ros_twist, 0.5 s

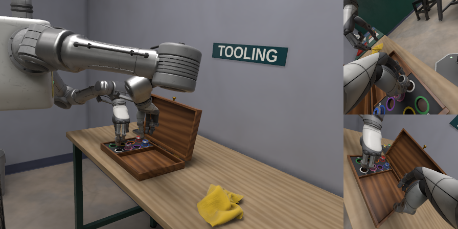R 457 -129 174, 0 0 -100, 78 62 0, 46, tips 13 19 134, 25 82 136, 6 82 135, -10 44 71. L 417 76 87, 0 1 -100, 5 100 1, 24, tips 15 -30 134, 26 -71 136, 6 -69 135, -11 -46 60. Base. Camera 21 -1076 534, 49 84 -26, 87 -49 7

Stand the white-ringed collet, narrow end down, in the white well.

right_twist: {linear: {x: 0.000, y: 0.001, z: 0.000}, angular: {x: 0.00, y: 0.00, z: 0.00}}
right_gripper: {position: 0.046}
right_thumb: {thumb_x: 0.000, thumb_y: 0.000, thumb_z: 0.000}
right_index: {index_x: 0.000, index_y: 0.000, index_z: 0.000}
right_middle: {middle_x: 0.000, middle_y: 0.000, middle_z: 0.000}
right_ring: {ring_x: 0.000, ring_y: 0.000, ring_z: 0.000}
left_twist: {linear: {x: -0.001, y: 0.000, z: -0.024}, angular: {x: 0.00, y: 0.00, z: 0.00}}
left_gripper: {position: 0.009}
left_thumb: {thumb_x: -0.002, thumb_y: 0.000, thumb_z: 0.000}
left_index: {index_x: 0.000, index_y: 0.000, index_z: 0.000}
left_middle: {middle_x: 0.000, middle_y: 0.000, middle_z: 0.000}
left_ring: {ring_x: 0.000, ring_y: 0.000, ring_z: 0.000}
cmd_vel: {linear: {x: 0.000, y: 0.000}, angular: {z: 0.000}}
